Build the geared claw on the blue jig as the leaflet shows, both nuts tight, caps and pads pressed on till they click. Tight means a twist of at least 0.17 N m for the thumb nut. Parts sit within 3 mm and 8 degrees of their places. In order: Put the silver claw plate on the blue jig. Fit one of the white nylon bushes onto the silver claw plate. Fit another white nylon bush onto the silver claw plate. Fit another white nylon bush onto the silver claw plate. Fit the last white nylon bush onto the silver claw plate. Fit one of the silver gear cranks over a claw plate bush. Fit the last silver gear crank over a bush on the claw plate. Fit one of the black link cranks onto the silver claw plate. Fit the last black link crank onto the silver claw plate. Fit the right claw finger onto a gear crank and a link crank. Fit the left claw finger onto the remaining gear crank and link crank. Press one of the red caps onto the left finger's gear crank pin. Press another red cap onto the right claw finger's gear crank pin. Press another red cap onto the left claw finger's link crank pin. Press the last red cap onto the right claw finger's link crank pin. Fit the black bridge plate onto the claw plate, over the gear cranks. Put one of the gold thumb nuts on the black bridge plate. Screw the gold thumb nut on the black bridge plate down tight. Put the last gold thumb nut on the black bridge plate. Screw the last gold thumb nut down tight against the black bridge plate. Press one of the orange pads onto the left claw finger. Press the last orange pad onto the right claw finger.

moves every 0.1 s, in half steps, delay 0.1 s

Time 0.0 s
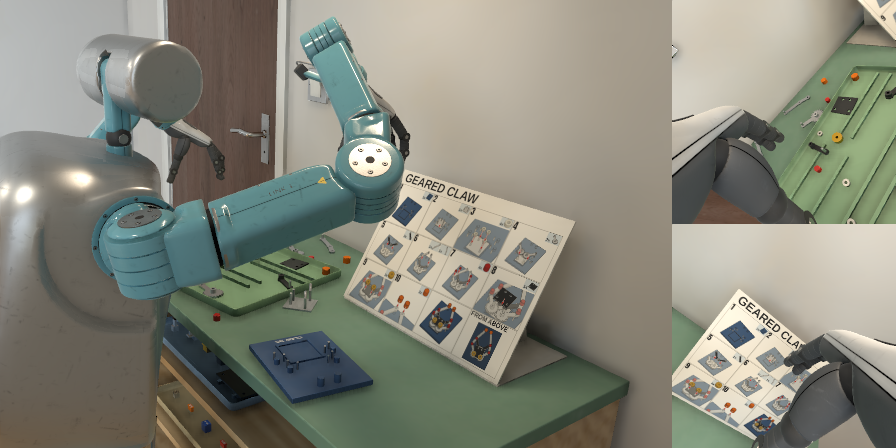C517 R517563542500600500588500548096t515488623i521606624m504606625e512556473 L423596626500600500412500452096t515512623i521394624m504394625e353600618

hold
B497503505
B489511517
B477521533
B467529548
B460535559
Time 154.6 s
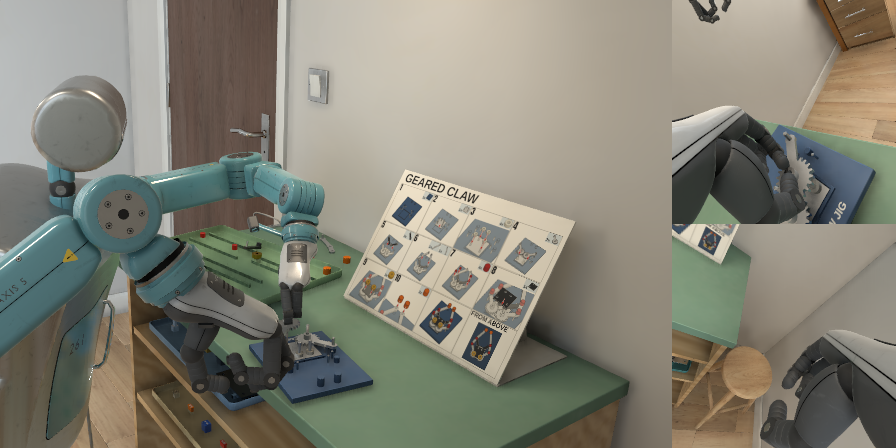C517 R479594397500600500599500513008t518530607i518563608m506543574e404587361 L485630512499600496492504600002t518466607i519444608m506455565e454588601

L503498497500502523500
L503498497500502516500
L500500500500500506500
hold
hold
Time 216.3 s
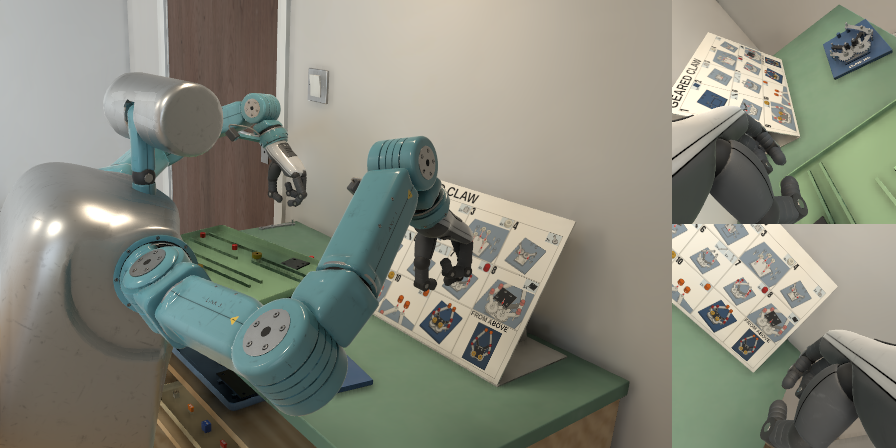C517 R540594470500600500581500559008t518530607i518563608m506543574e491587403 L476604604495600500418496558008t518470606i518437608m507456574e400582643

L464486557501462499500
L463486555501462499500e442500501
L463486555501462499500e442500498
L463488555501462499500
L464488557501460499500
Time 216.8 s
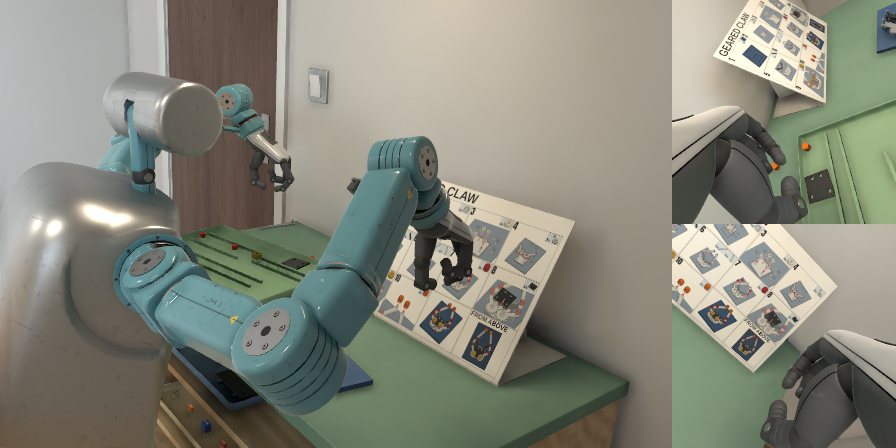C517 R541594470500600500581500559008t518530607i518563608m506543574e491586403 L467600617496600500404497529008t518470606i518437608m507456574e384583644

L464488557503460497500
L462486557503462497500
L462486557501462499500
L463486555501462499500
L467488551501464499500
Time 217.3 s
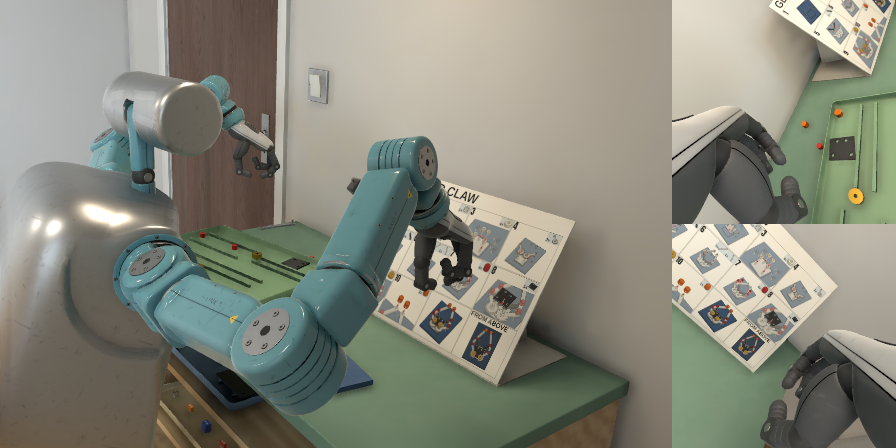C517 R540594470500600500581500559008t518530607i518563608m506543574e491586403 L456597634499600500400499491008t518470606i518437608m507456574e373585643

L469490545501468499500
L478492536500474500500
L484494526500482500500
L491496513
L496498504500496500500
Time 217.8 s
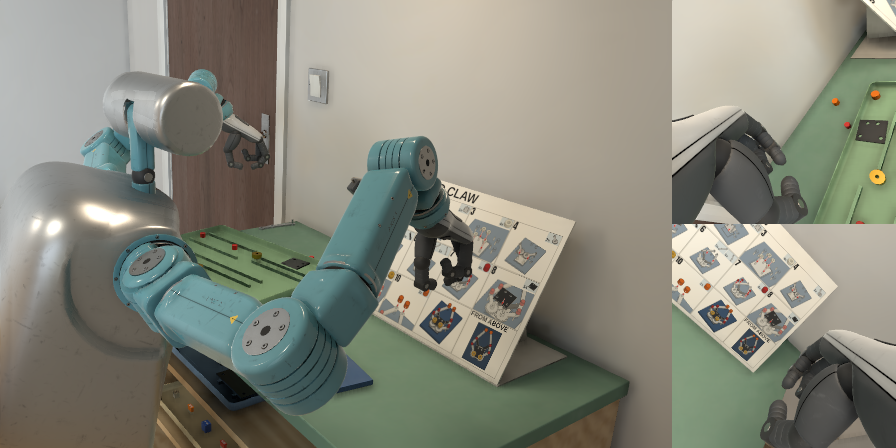C517 R541594470500600500581500559008t518530607i518563608m506543574e491586403 L450595644500600500405500468008t518470606i518437608m507456574e368587641

hold
hold
L503504508500494500500t500502500i500498500
L505510521500486500500
L509514532500476500500
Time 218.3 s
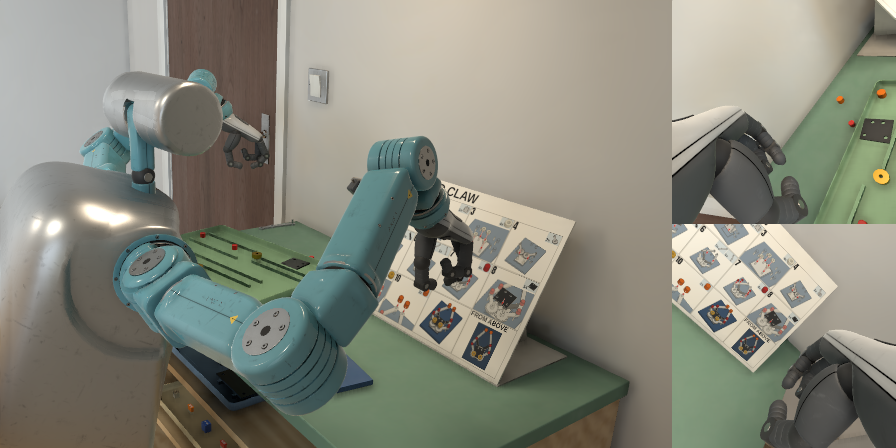C517 R540594470500600500581500559008t518530607i518563608m506543574e491586403 L450595645500600500407500464010t518471606i518436608m507456574e368587641

L510516539500470500500
L512518543501466501500
L511520548501462501500
L511520548501460499500
L511520548501462499500
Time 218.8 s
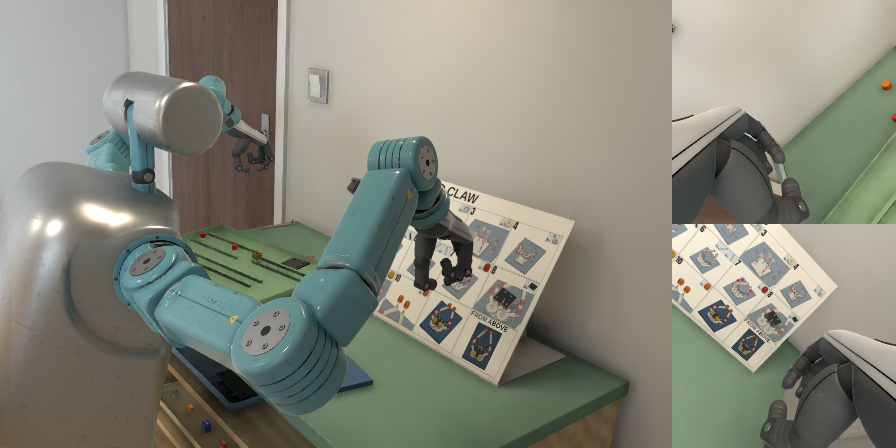C517 R541594470500600500581500559008t518530607i518563608m506543574e491586403 L453599655499600500419499441011t518472606i518435608m507456574e370587642

L512520549503462500500
L512520549501462501500
Re499500501 L511520548500462500500e521490503
L511520548501462499500
L512520546501462499500
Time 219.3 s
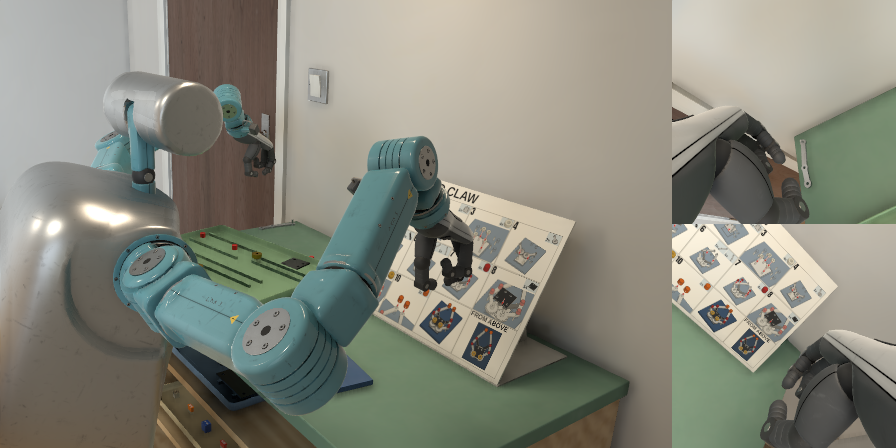C517 R541594470500600500581500559008t518530607i518563608m506543574e491586403 L456604667499600499444499417011t518472606i518435608m507456574e376586643

L512524546501462501500
L512526546501462501500
L511528545501462501500
L510530542501462499500
L510532539501462499500
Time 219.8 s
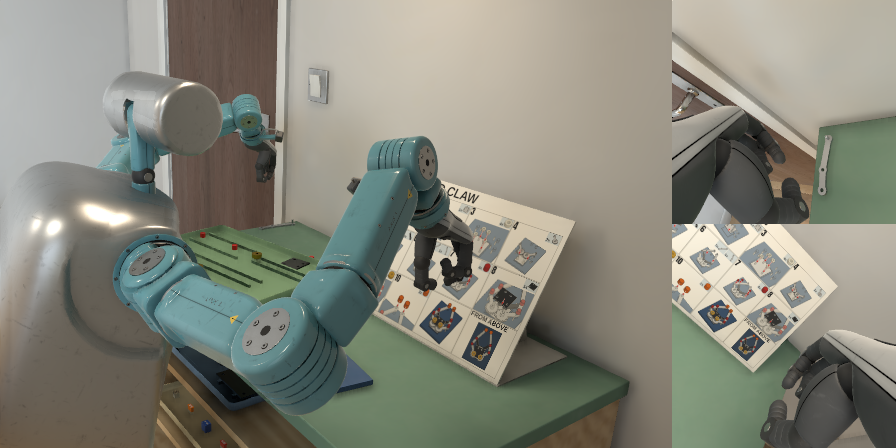C517 R540594470500600500581500559008t518530607i518563608m506543574e491586403 L459611681499600500480500402011t518472606i518435608m507456574e384586644

L509536538501462501500
L509540535501462501500
L507542531501462499500
L505546527501462499500e537504498
L505548521501462501500
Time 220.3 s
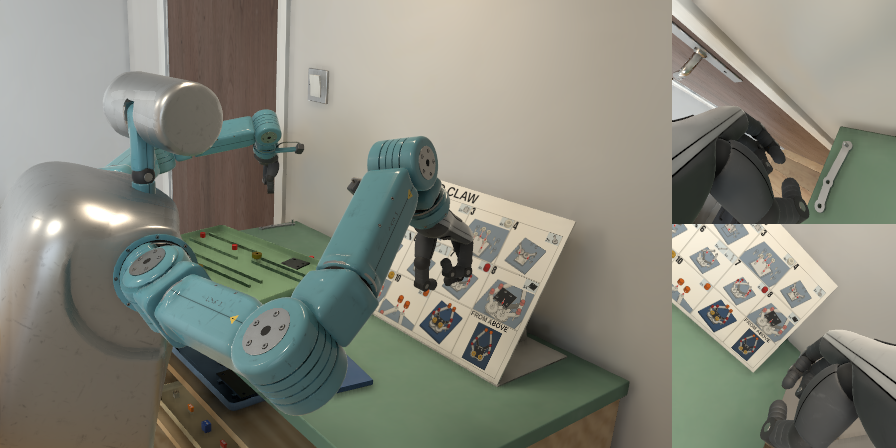C517 R541594470500600500581500559008t518530607i518563608m506543574e491586403 L461622690500600500515500401011t518472606i518435608m507456574e394587645

L506548517501464501500
L503548511500466500500
L502544507500470500500
L500536503500478500500
L500528503500486500500
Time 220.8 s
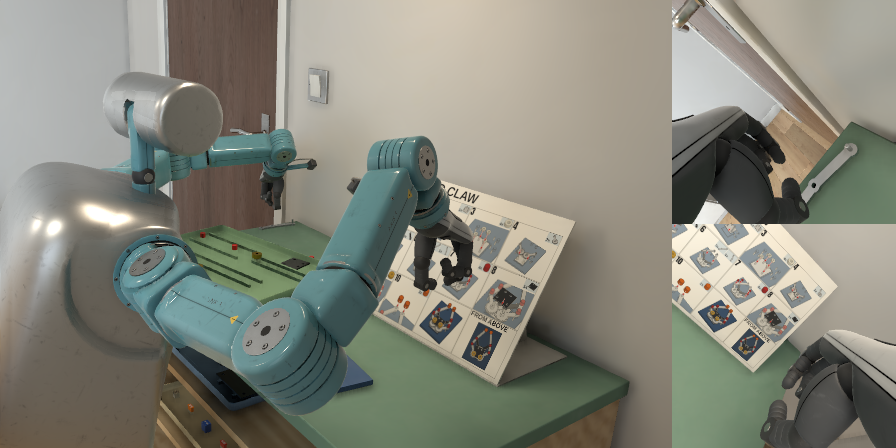C517 R540594470500600500581500559008t518530607i518563608m506543574e491586403 L462634693499600500544500410011t518472606i518435608m507456574e404590644

L499516501501492499500
L500506500
hold
hold
L512512505
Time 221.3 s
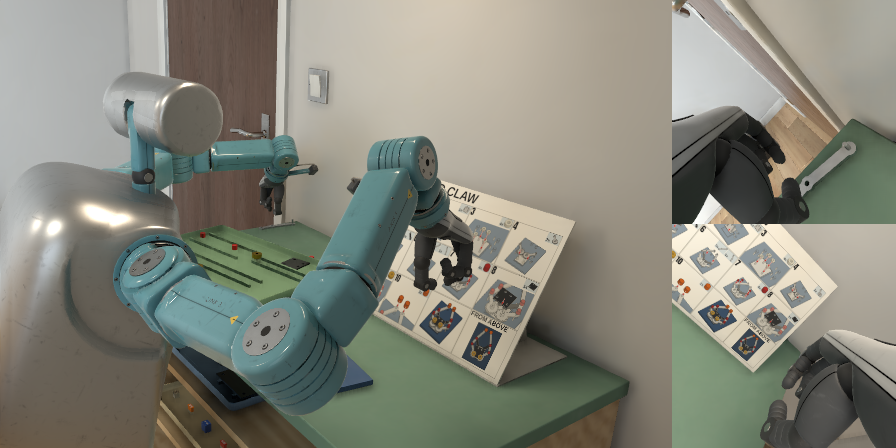C517 R540594470500600500581500559008t518530607i518563608m506543574e491586403 L462637694500600500548500412011t518472606i518435608m507456574e406592643

L520526510
L519538509
L510542507500498500500
L503538503
L501528501
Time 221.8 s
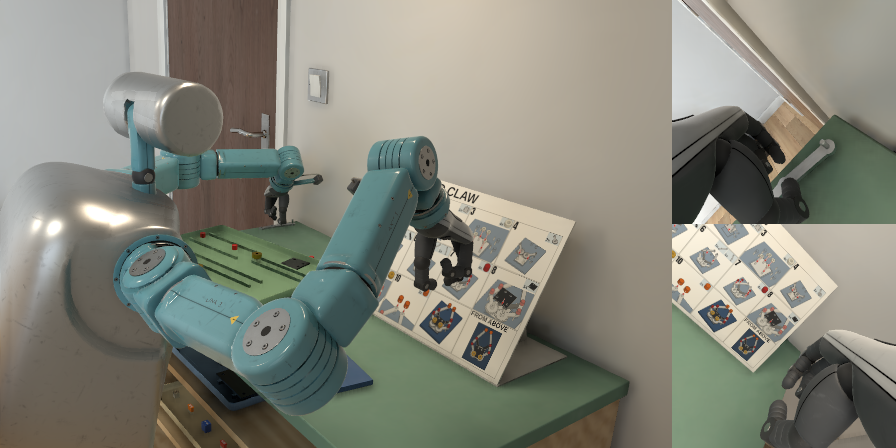C517 R540594470500600500581500559008t518530607i518563608m506543574e491586403 L465645695500600500549500413011t518472606i518435608m507456574e411594642

L500516500
hold
Li500499500
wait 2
Lt500495500i500505500
L500500500
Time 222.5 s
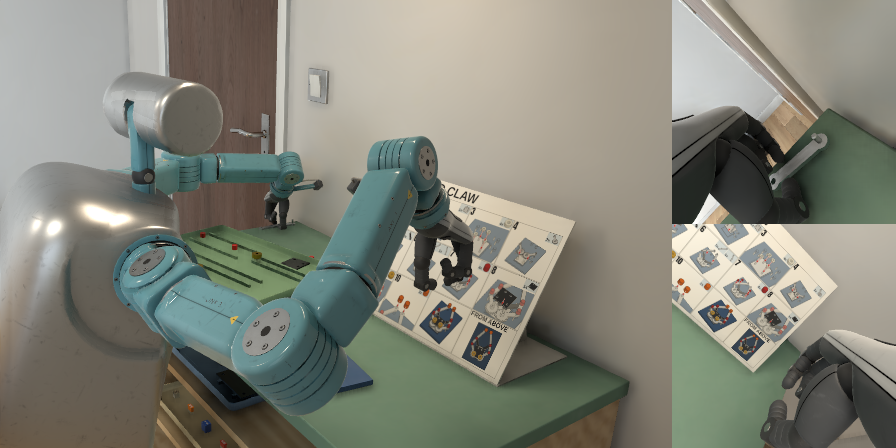C517 R540594470500600500581500559008t518530607i518563608m506543574e491586403 L465647695500600500549500413011t518472606i518435607m507456574e411596642

hold
Lt500498500i501504500
Li501504500
Lt500498500i501505501
Lt500497500i500504501
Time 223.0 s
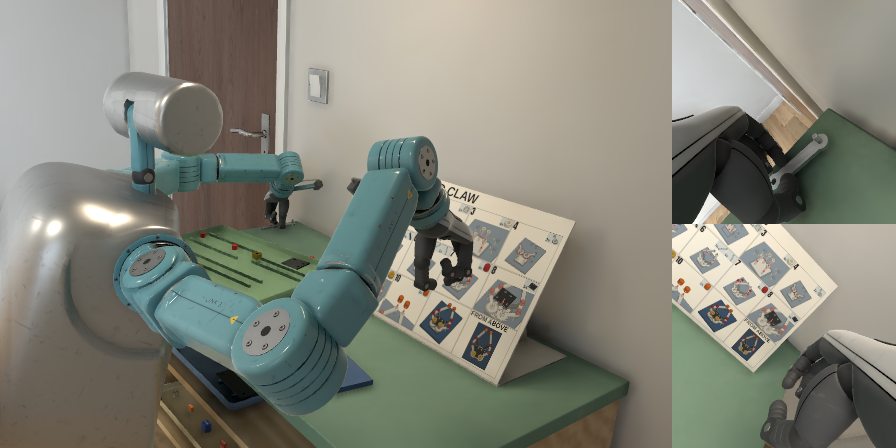C517 R540594470500600500581500559008t518530607i518563608m506543574e491586403 L465647695500600500549500413003t518466607i519442608m507456574e411596642

Lt500501500i499500500
Lt500499498i500502498m500500499
L500502500t501498498m500500497
L500500500t501496498i501504498
Lm500500497
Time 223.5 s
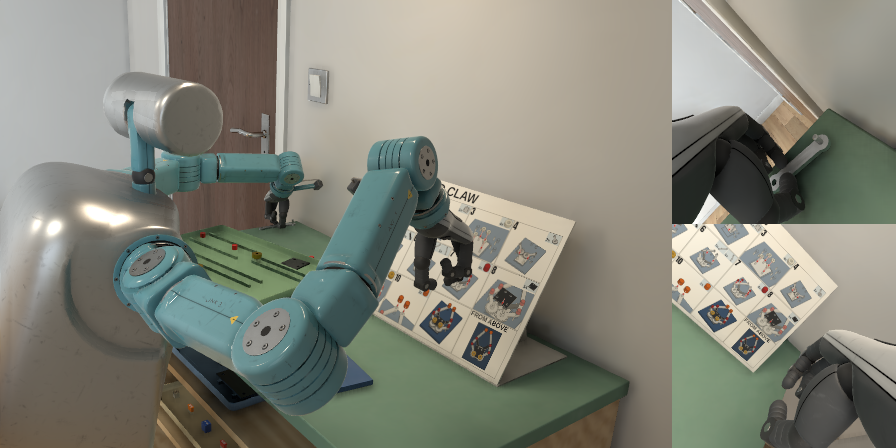C517 R541594470500600500581500559008t518530607i518563608m506543574e491586403 L465647695500600500549500413002t518466606i518443608m507456572e411596642

Lm500500497
Lt500495498i501505498m500500497
Lm500500497
L500492500t500494498i501506497m500500497
L500478500t500493497i501507496m500500497
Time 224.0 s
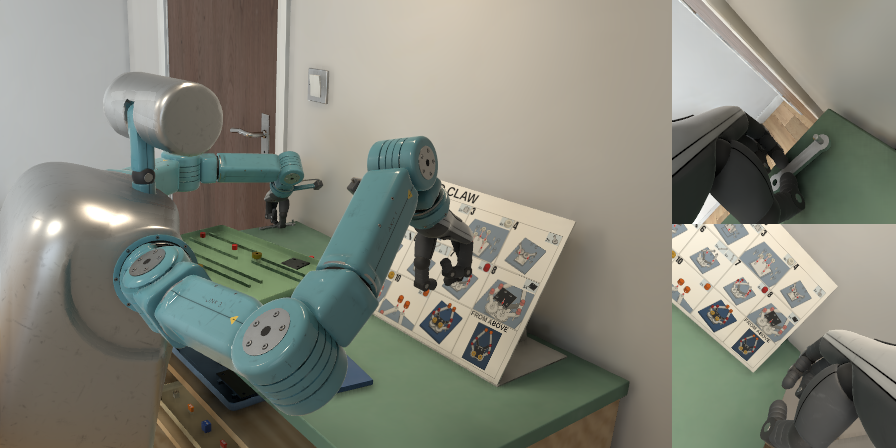C517 R540594470500600500581500559008t518530607i518563608m506543574e491586403 L465647695500600500549500413001t518466606i519443608m507456568e411596642

L500458500t500492497e500476500
L500442500t501492496i501508496
L500438500t501491495i501509495m500500499
L500442500t501490495
L500458500
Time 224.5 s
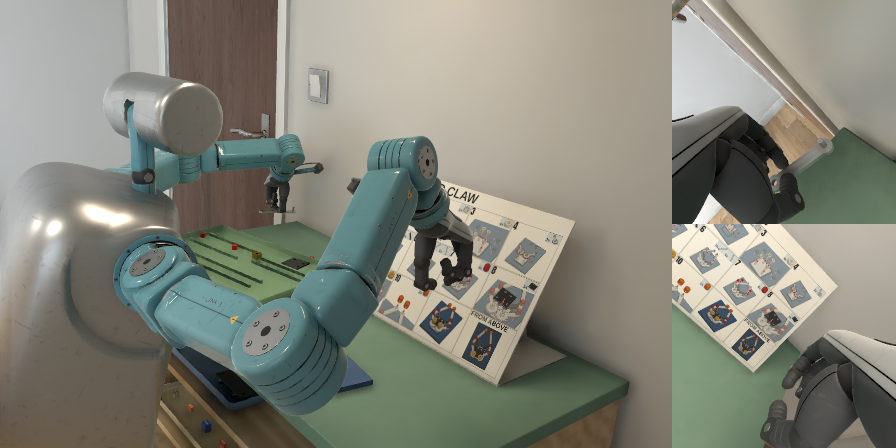C517 R540594470500600500581500559008t518530607i518563608m506543574e491586403 L465635695500600500549500413001t518466607i518443608m507456565e411591642

Li502510494m500499498
hold
hold
hold
B499500499
B493499491
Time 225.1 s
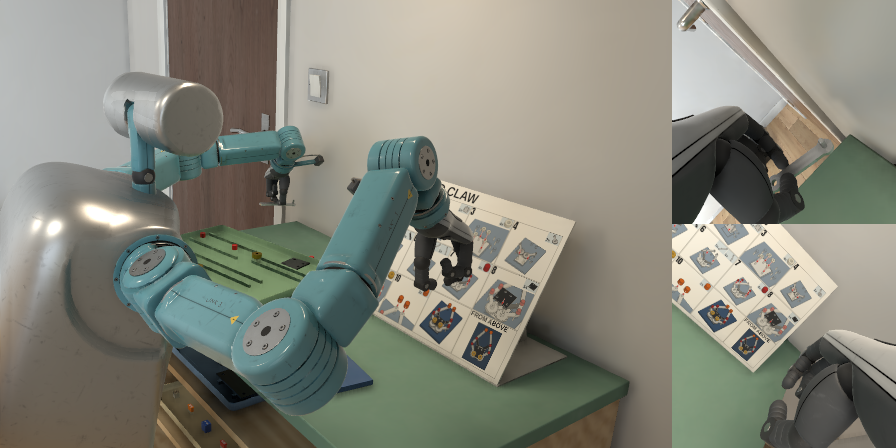C517 R541594470500600500581500559008t518530607i518563608m506543574e491586403 L465631695500600500549500413002t517466607i518443608m507455563e411589642

B482497475
B469495459
B458494446
L498496499 B452493437
B450493434
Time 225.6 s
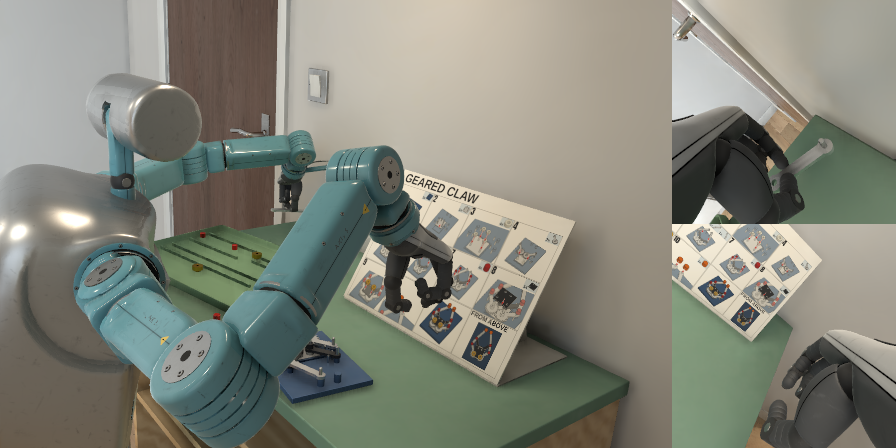C517 R526594446500600500587500549008t518530607i518563608m506543574e469586385 L477631678500600500539500408002t518466607i518443608m507455563e417589631

B452493437
B458494444
B467496456
B479497471
B492499488
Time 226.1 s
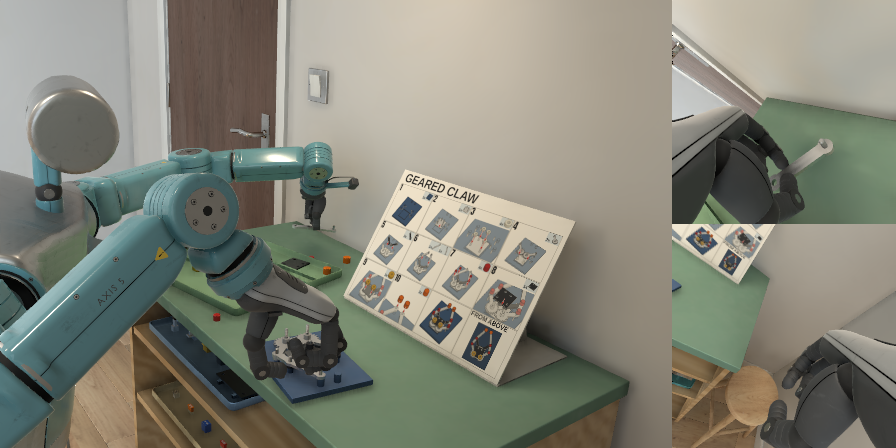C517 R492594405501600500595499530008t518530607i518563608m506543574e421586357 L492630643500600500519500402002t518466607i518443608m507455563e425589608

hold
hold
hold
hold
hold
